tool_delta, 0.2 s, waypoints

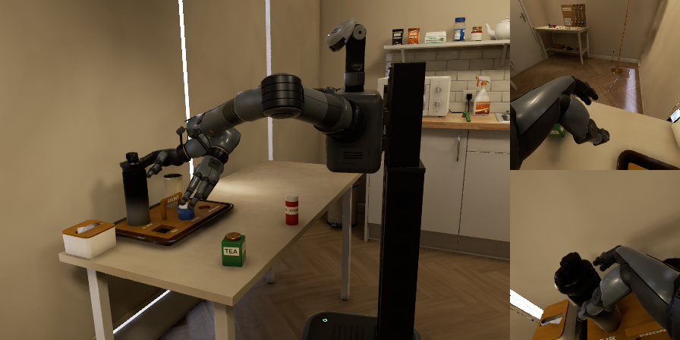R -386 323 1356, -67 49 -56, -64 0 77, 92, tips 17 -7 123, 29 101 125, 6 101 125, -13 40 66. L -199 346 1119, -57 82 -9, -16 0 99, 66, tips 16 -5 123, 27 -88 125, 6 -88 124, -13 -40 67. Base. Camera 1269, -1 24 97, 100 3 0

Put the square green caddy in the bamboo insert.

R503500450498498503500t500500500i500500500m500500500r500500500 L500500499500500500501t500500500i500500499m500500500r500500500 B500500500
